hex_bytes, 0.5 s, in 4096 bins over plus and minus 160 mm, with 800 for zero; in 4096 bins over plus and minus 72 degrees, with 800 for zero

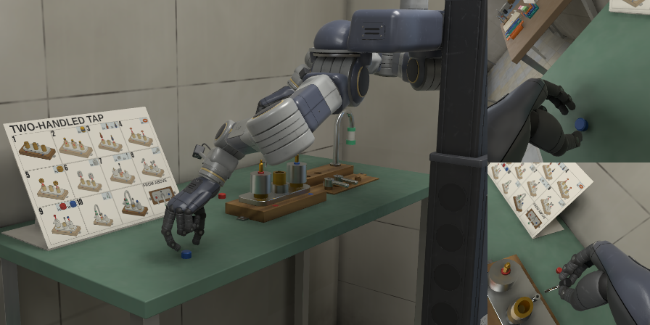R 69 294 1777, -11 99 -7, -98 -9 19, 7, tips 15 35 124, 24 56 126, 5 57 125, -10 43 56, -22 42 51. L -122 450 1343, 0 100 0, 82 0 57, 34, tips 15 -22 124, 24 -71 125, 6 -71 126, -10 -41 66, -22 -39 60. Base. Camera 487, 0 20 98, 100 0 0

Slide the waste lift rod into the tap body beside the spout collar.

7A573896B76A89F7F4FFF8008008008008008008008008008008008008008008008018037FE800800800A45800800800800800800800800800800800800800800800800800800
